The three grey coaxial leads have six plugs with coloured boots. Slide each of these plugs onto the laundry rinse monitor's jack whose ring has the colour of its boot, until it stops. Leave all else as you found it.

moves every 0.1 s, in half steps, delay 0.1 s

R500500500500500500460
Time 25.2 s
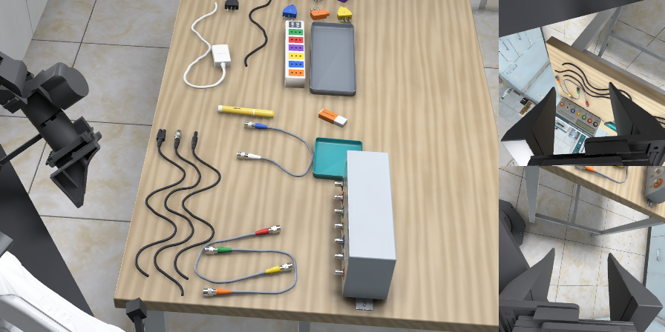C546 R482777408536580547591458501075 L430779499563569464493551586075

R503500505497496499460
R509498513490492498460
R514500522483484498477
R519502528477476499500
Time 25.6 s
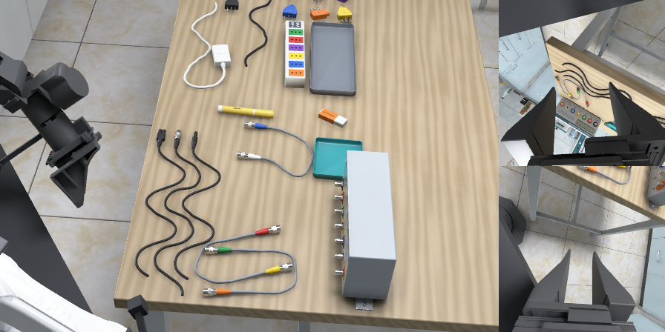C546 R483777411535582545590458507026 L430779499563569464493551586075

R522504538475472500500
R522504545473468501500
R523506551470464500500
R524508558466462500500
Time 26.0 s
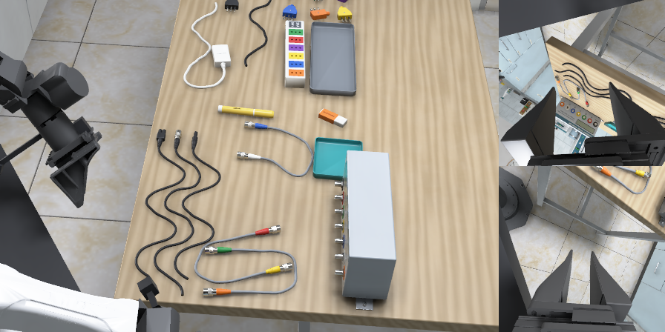C546 R487778419527589536586461532026 L430779499563569464493551586075

R526508566463458495500
R529504573461452491500
R533504580459446486500
R538506584456442480500
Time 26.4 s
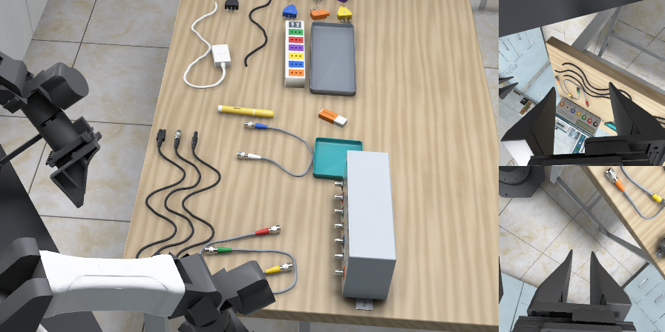C546 R493780433524595520570468564026 L430779499563569464493551586075

R537508587456438476500
R541508587457436471500
R544508592461434464500
R548508599464432458500
